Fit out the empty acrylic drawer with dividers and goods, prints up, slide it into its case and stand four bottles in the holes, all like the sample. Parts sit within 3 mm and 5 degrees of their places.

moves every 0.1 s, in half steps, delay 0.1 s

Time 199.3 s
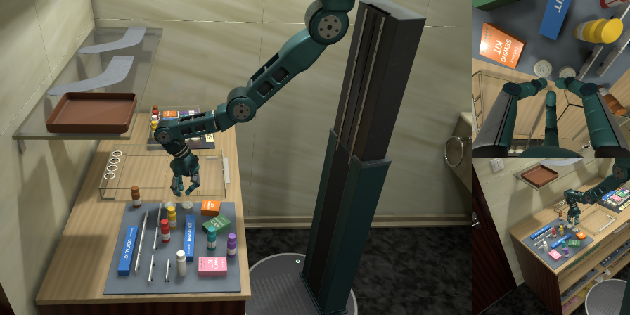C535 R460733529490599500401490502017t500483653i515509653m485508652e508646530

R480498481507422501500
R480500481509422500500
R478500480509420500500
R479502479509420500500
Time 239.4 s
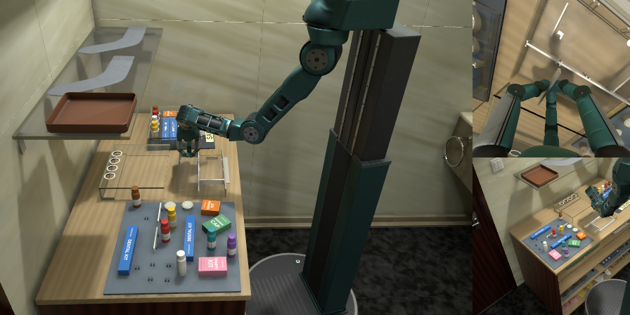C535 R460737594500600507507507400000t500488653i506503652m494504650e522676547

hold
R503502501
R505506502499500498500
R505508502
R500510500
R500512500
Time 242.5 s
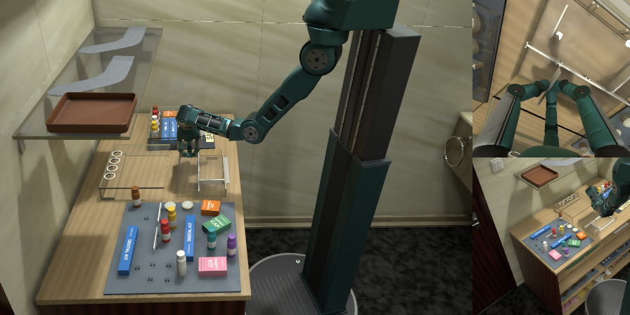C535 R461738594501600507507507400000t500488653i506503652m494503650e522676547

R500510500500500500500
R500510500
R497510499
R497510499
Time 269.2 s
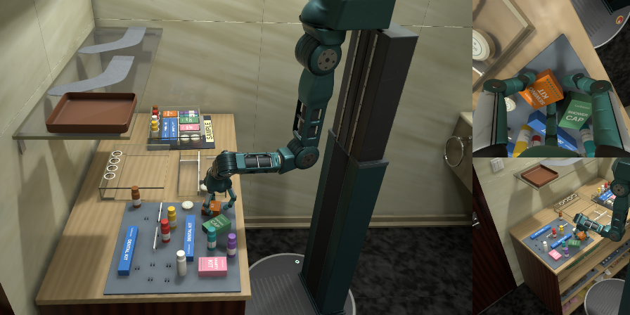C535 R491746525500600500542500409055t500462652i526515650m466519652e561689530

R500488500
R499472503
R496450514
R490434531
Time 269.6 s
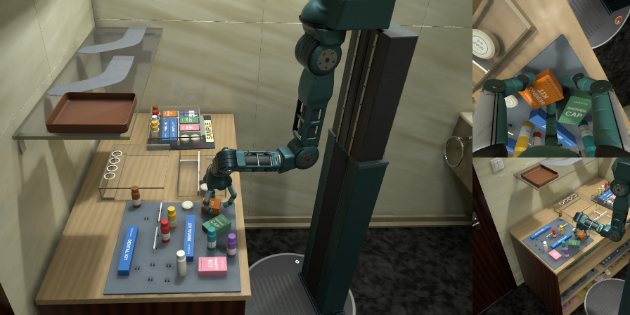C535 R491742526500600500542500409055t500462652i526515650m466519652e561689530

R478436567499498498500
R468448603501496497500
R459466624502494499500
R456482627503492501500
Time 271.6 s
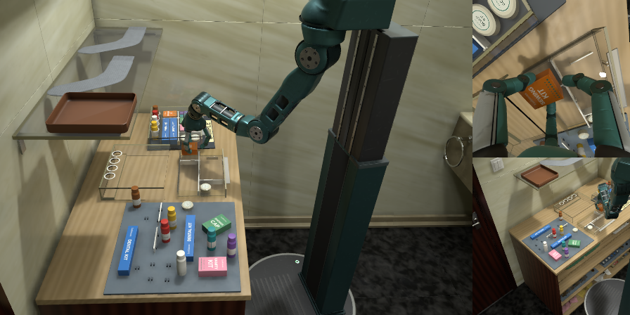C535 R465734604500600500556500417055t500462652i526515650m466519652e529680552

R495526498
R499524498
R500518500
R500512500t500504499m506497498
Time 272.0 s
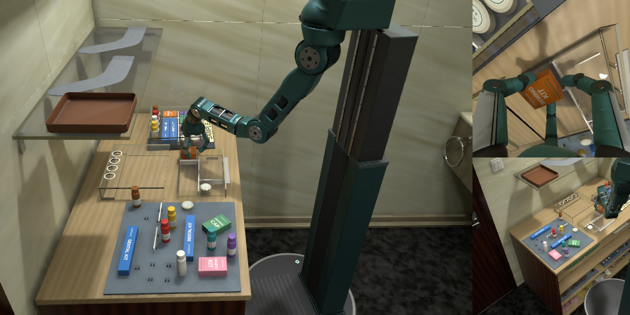C535 R464739604501600501557500418055t500462652i526515650m466519652e528679552

Rt500501500m502499500
Rt500499500m499500500
Rt500499500i501501500m499501500
Rt500498500i502501500m498501500
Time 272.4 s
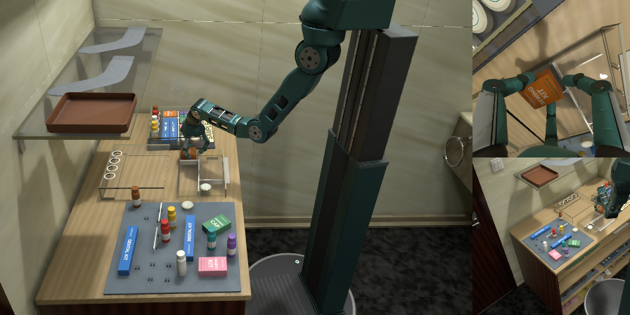C535 R464740604501600501557500418057t500460652i526515650m465520653e528679552

Rt500498500i503502500m498501500
Rt500496500i506504501m497502500
Ri509505501
Rt500499500m499501500
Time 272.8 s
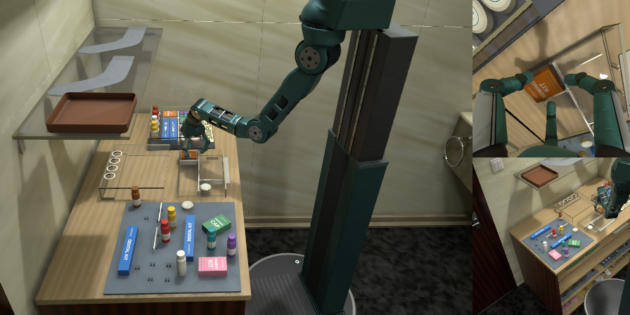C535 R464740604500600501557500418064t500457652i530517651m463522653e528679552

Ri506503501
hold
hold
R500490500
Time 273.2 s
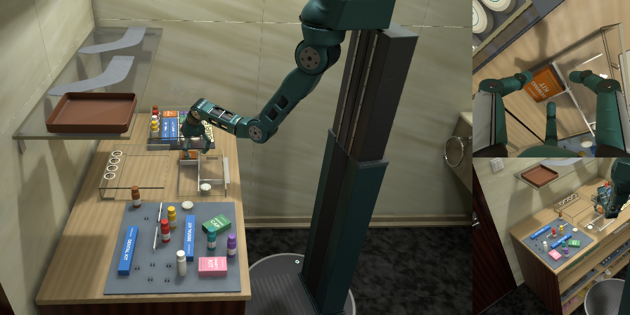C535 R464740604500600501557500418070t500457652i537521652m462522653e528679552

R500478496t500503500i498499500m503498500
R496466480t500508500i493496500m507496500
R487460457t500512500i490494500m511494500
R477466426t500512500i490494500m511494500
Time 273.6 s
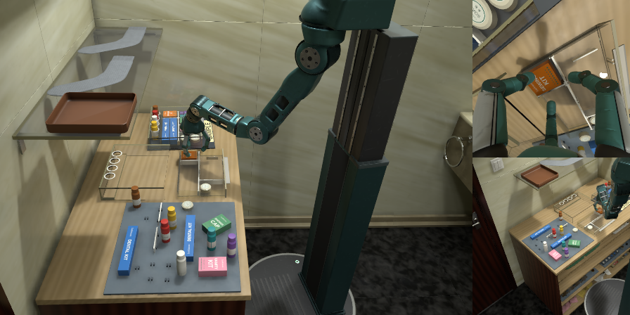C535 R463735601500600501557500418061t500462652i533519652m466519653e528680552

R469478398t500512500i490494500m511494500
R467488383498502501500t500512500i490494500m511494500
R466494381t500502500i496497500m504498500
R467496383t500504498i495497498m506496497
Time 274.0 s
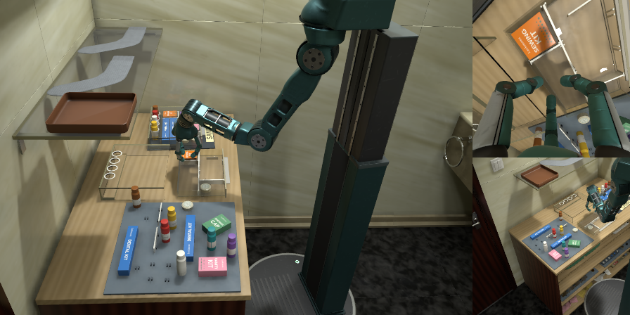C535 R457731580500600501556501417031t500477653i521512652m479512653e528681544

R467498383t500503500i499499500m503498500
R465500382500502500500i497498500m503498500
R465502382t500502501i498499501
R465502382497502499500t500501499i498499499m502499499
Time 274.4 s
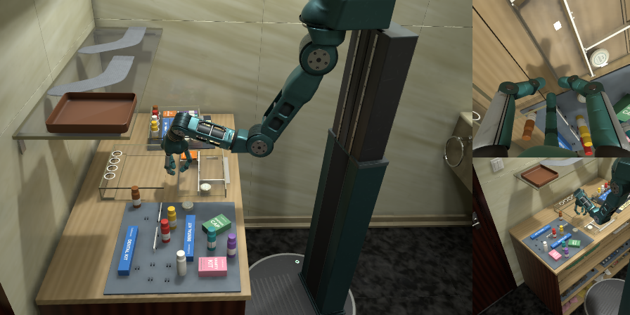C535 R450731555500600501555501417024t500480652i519511652m483510652e526681535

R466504381t500505498i494497498m507496497
R466508384t500500501i499499500m500500501
R467516388t500499501i500500501m498501501
R473522405498502501500
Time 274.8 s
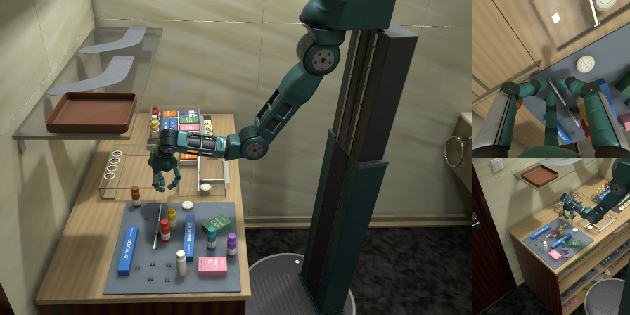C535 R443732531500600500555500416018t500482652i515509651m486508652e519678526

R481528428
R488528458
R494522481
R498512497
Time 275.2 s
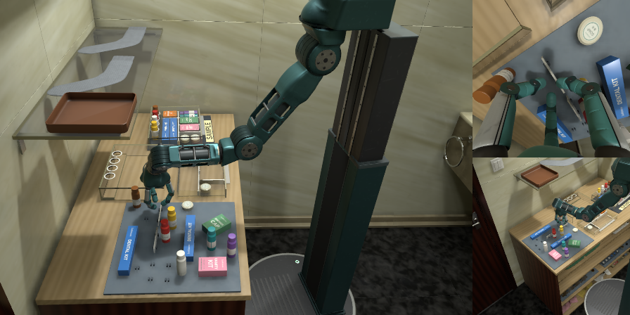C535 R440738517500600500554500416022t500481652i516509652m483510652e513673519

hold
hold
hold
R502516499
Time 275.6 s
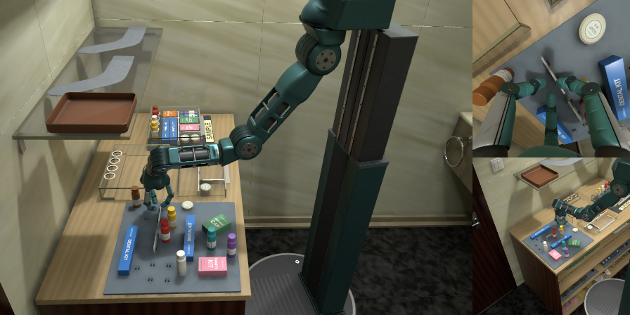C535 R439739517500600499554500416022t500481652i516509652m483510652e513673518

R503530498502500499500
R503538498
R502534499
R500528500
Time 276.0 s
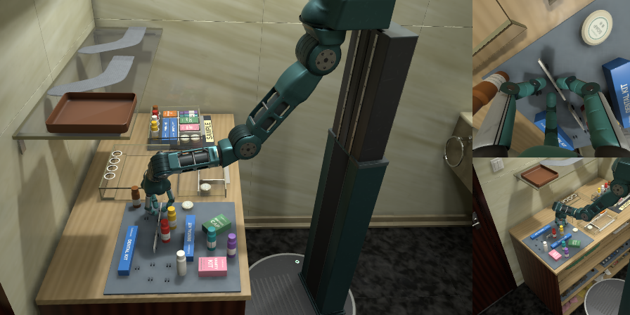C535 R440745517500600500554500416022t500481652i516509652m483510652e512672518

R500520500
hold
R500502500
hold
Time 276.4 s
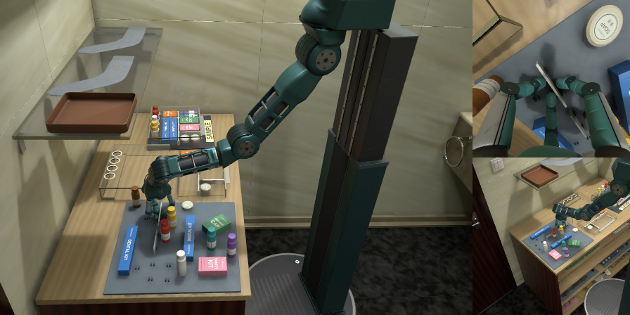C535 R440748517500600500554500416022t500481652i516509652m483510652e511671518

Rt500505500i496498500m504498500
hold
Rt500505500i496498500m504498500
Rt500505500i496498500m504498500
Rt500505500i496498500m504498500
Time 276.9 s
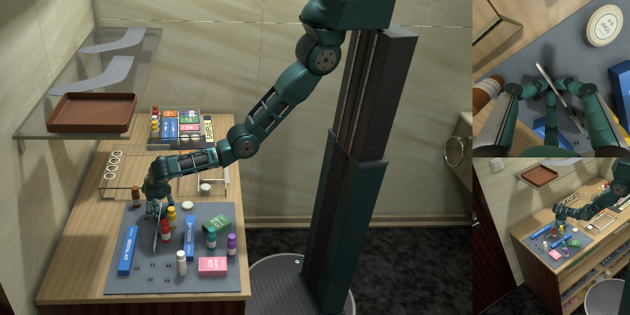C535 R440748517500600500554500416013t500486653i513507652m487508652e511671517

Rt500505500i496498500m504498500
Rt500500499i500500499m504497500
Rm505497500
Rt500499499i500500499m505497499
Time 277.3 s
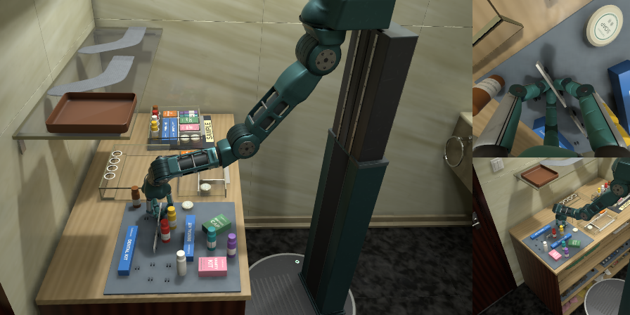C535 R440748517500600500554500416007t500489653i511506653m490506653e511671517

Rt500505499i494497498m505497497
Rt500511496i487492494m511493492
Rt500512494i484491491m514492490
hold
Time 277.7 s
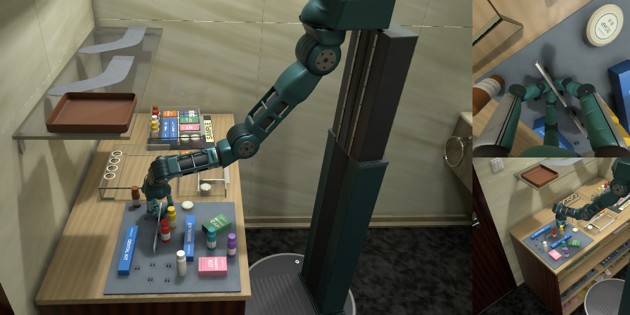C535 R440748517500600500554500416003t500491652i511506652m493504652e511671517

Rt500509495
hold
hold
R500488500
R501474502
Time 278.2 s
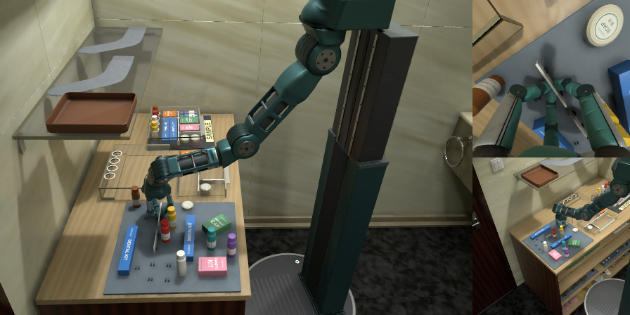C535 R440748517500600500554500416002t500493651i510506652m494504652e511671517

R507454512
R516440528
R533442559500510500500t500510495i484491491
R547452588500522500500t500511494i483490489m515491489
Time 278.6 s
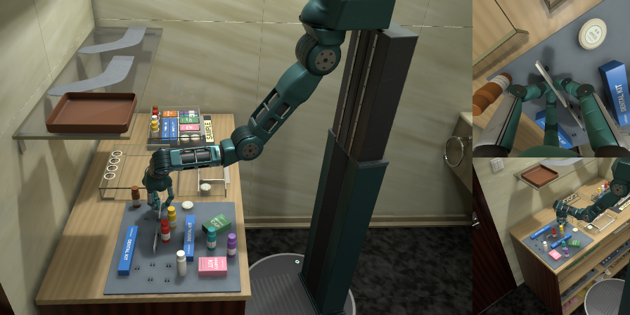C535 R441739520500600500554500416001t500493651i510506652m494504652e515674520

R556468606500540500500t500513492i481489487m517490487
R560482613500556500500i480488486
R561492615500568500500m518490487
R559498614502574499500
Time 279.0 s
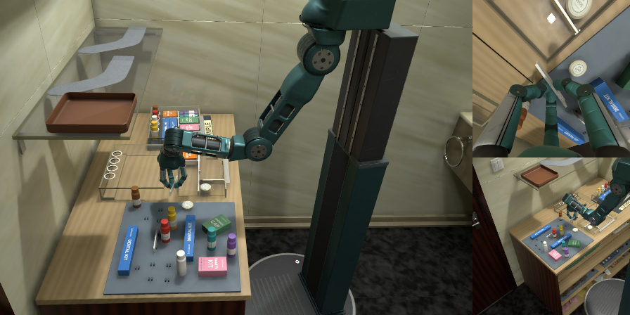C535 R452732540499600500530500405001t500493651i510506652m494503651e523680528

R557500610502578499500
R556500609502578499500
R557502610502578499500
R559502611502576499500
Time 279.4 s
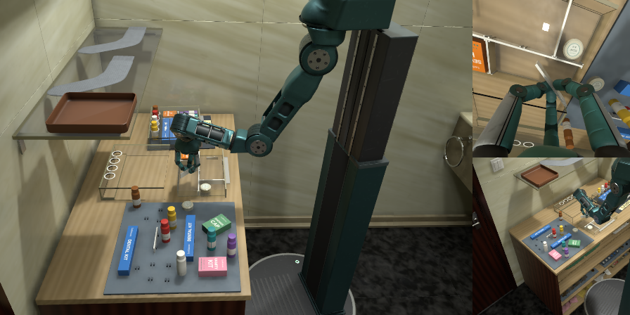C535 R464731563499600500476500403000t500493651i510506652m494503651e525681536

R560506613499572498500
R557508610499568498500
R551514595502554499500t500511494i483490489m515492489
R541520573502538499500t500512493i481489488m517490488
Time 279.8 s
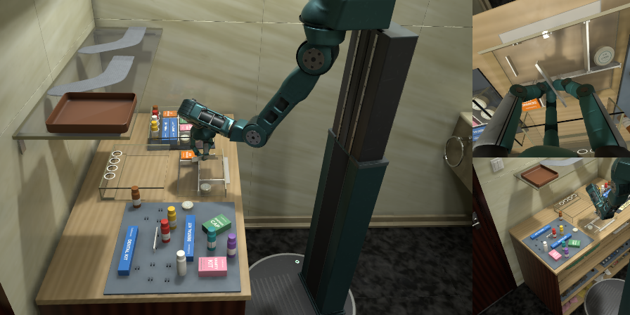C535 R476733587500600500430499429000t500493651i510506652m494503651e524679547

R524524544502522499500t500513493i480488487m517490487
R509520520502512499500t500508496i486492492m512493492
R502512503
hold
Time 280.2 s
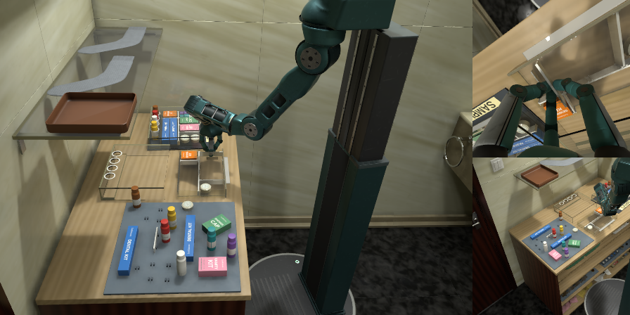C535 R482737598500600500417500444001t500493651i510506652m494504651e523677553

Rt500509495
hold
R500500500
R498502501496500500500
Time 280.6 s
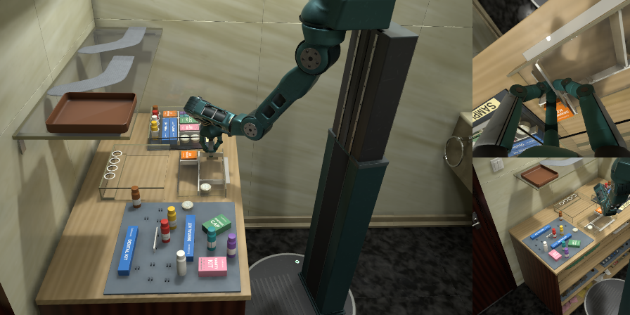C535 R482738598500600501417501444001t500493651i510506652m494504651e523677553

R496504500491500500500
R496508500
R498510501
R500512500
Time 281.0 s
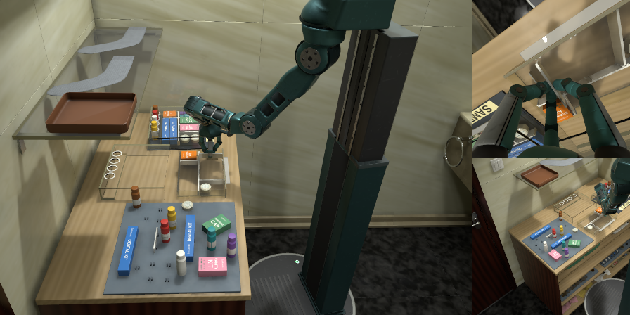C535 R481739598500600497417498444001t500493651i510506652m494504651e522676555

R503510501
R503510501
R503512501
R500512500
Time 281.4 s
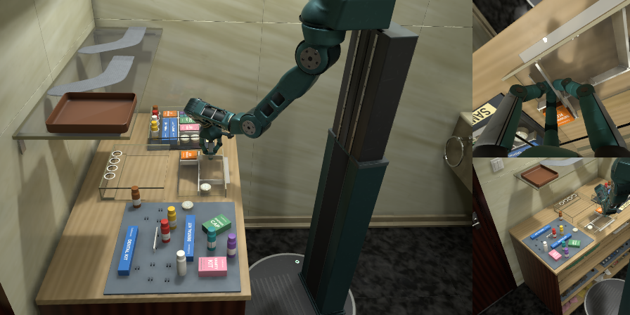C535 R482741598500600497417498444001t500493651i510506652m494504651e522676555

R500512500
R500510500
R499512498
R499512498
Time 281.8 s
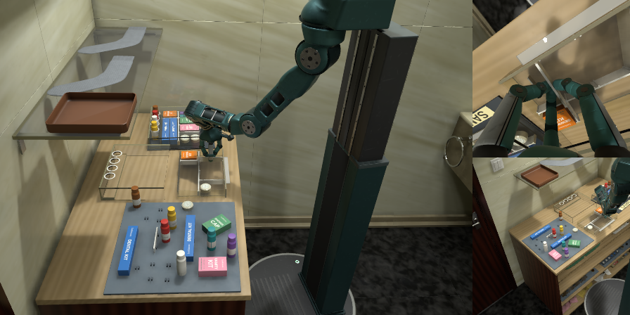C535 R482744598500600497417498444001t500493651i510506652m494504651e522675555

R500512500
R500512500
R500512500
R500510500
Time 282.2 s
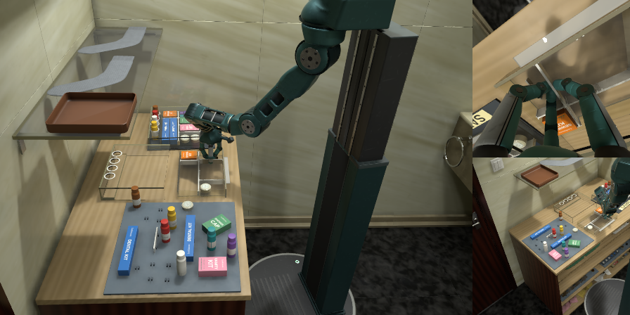C535 R482746598500600497417498444001t500493651i510506652m494504651e522675555

R500508500
hold
Rt500510494i484491490m514492490
Rt500512493i482489488m516491489
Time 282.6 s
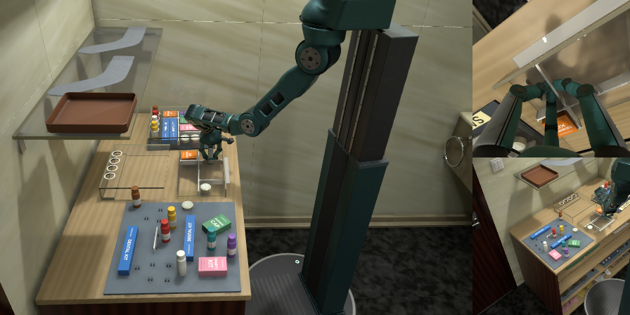C535 R482747598500600497417498444001t500493651i510506652m494504651e521675556

Rt500513492i480488486m518490487
Rt500511494i483490489m515491489
Rt500502498i491495495m505497496
Rt500494501i501500500m495503500
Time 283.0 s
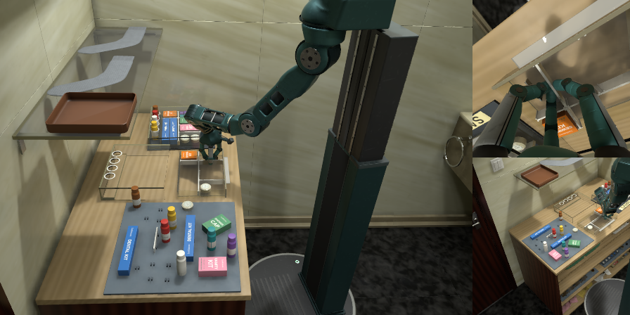C535 R482747598500600497417498444001t500493651i510506652m494503651e521675556

Rt500492501i503502500m492504501
Rt500491502i504502501m492505502
Rm493504502
Rt500498501m498501501
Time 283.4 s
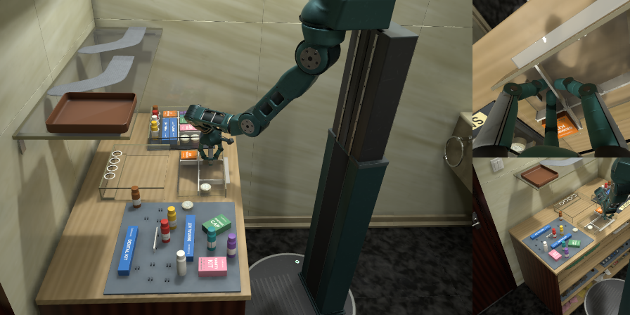C535 R482748598500600497417498444015t500484652i513508652m487508652e521675556

Rt500501500i500500499
Ri499500500m501499500
hold
hold
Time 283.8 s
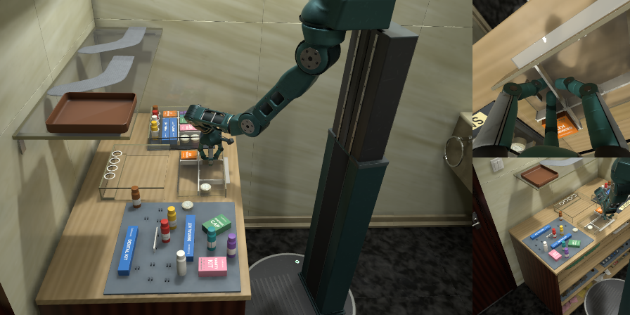C535 R482748598500600497417498444016t500484653i514508652m486508653e521675556

hold
hold
hold
hold
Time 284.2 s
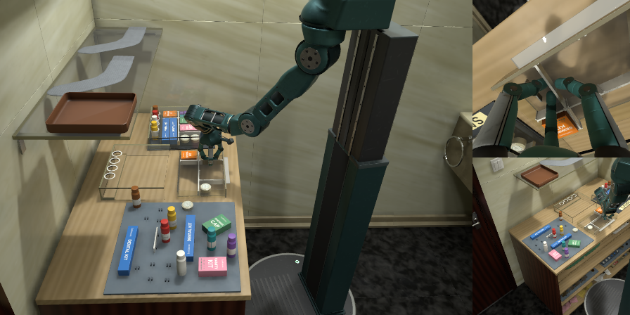C535 R482748598500600497417498444016t500484653i514508653m486508653e521675556

hold
hold
hold
hold
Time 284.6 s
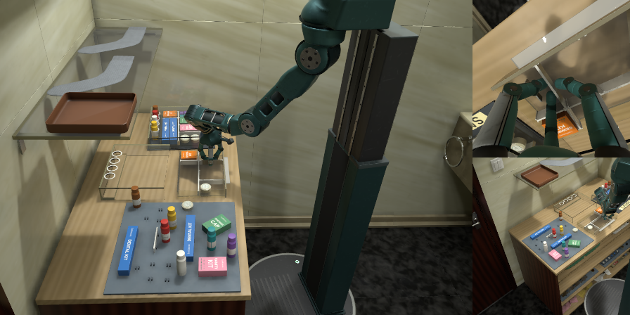C535 R482748598500600497417498444016t500484653i514508653m486508653e521675556

hold
R500488500
R500476500501500502500t500498500i502501500m498501500
R501460497508500510500t500492500i507504500m493504500
R502450492515500519500t500488500i511506500m490506500
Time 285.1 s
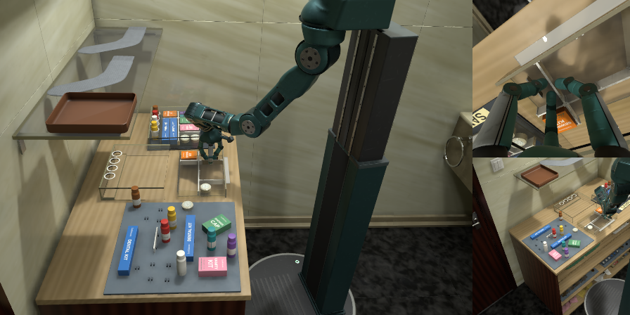C535 R481744598499600498417498444018t500483653i514508653m485509653e522675555

R505440484522500527500
R506436474525502532500
R506432458526508538500
R505434443523514545500
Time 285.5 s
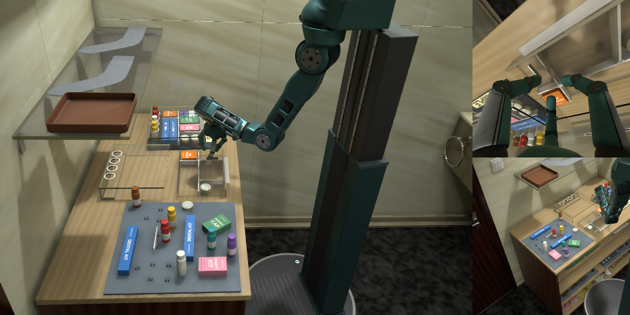C535 R482732594479597513418490444039t500472653i524514653m476514653e534683546

R500444427513524557500
R494456414500532566500
R487472407483534564500
R481484403466532558500
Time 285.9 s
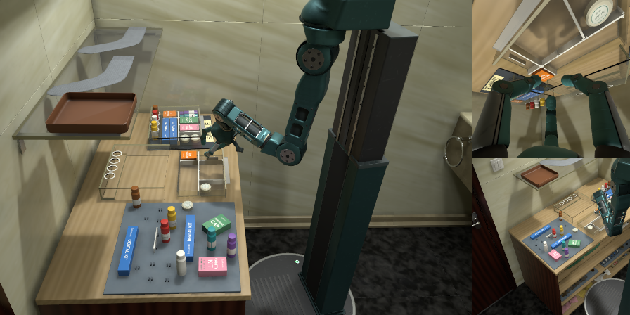C535 R480720579446580527419459459040t500472653i525514653m476514653e553688534

R475494402449532549500
R472498404437530539500
R472500401430526527500
R478502398426524518500
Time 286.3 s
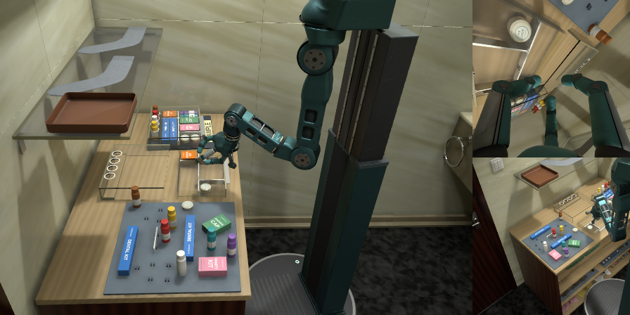C535 R475718558427567515432426499040t500472653i525514653m476514653e563689530

R486502396423524510500
R493502396422522504500
R500502397423522493500
R507502398424522483500
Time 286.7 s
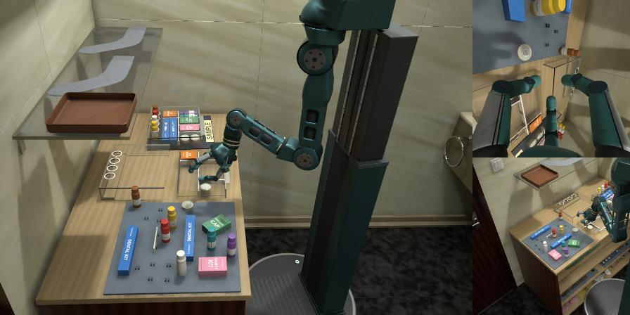C535 R473718536424565493441436549040t500472653i525514653m476514653e566689529

R514500401431524470500
R521500406437524460500
R525498409445526450500
R526498410455530443500
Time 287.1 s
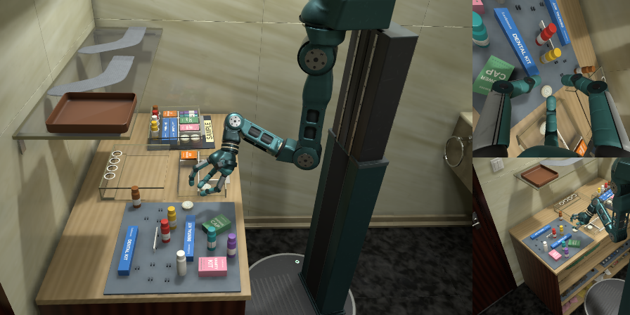C535 R477718516437573473443481580040t500472653i525514653m476514653e565689529

R527500412463534438500
R527502412471536436500
R526504410482538435500
R523506409492540436500
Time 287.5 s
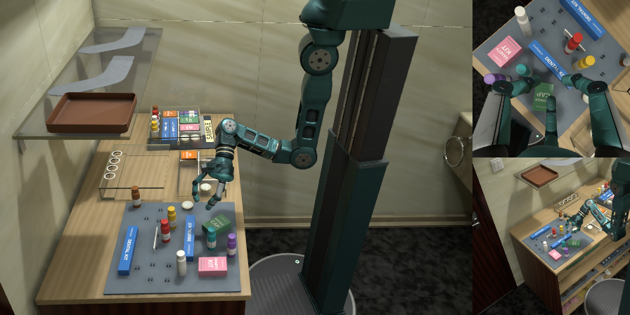C535 R483719497466588467467522592040t500472653i525514653m476514653e561689530

R517512415501538444500
R509514426507532455500
R504516450508522468500
R502516471505512481500
